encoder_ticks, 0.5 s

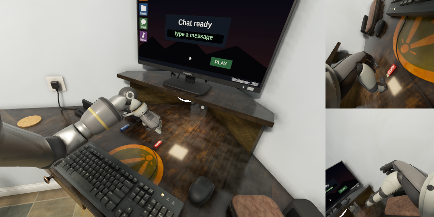R joints 35 26 -19 140 28 -42 90, 556 -28 1099, 27 96 -5, 94 -25 22, 81, tips 13 -10 103, 18 89 104, 3 90 105, -11 90 102, -24 88 86. L joints 19 34 40 96 62 -86 -79, 515 529 824, 26 26 -93, -69 73 1, 16, tips 14 -20 90, 14 -59 91, 5 -37 62, -8 -34 56, -18 -33 50. Torso joints 183. Camera 420 -1 1265, 20 84 -50, 98 -20 6
2444,2347,1833,3644,2362,1566,3067,81,13,-10,103,18,89,104,3,90,105,-11,90,102,-24,88,86,2263,2440,2502,3136,2749,1070,1145,16,14,-20,90,14,-59,91,5,-37,62,-8,-34,56,-18,-33,50,183

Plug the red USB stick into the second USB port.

2444,2347,1833,3643,2362,1566,3067,81,13,-10,103,18,89,104,3,90,105,-11,90,102,-24,88,86,2272,2436,2485,3141,2740,1076,1159,16,14,-19,90,14,-60,91,5,-37,62,-8,-34,56,-18,-33,49,183
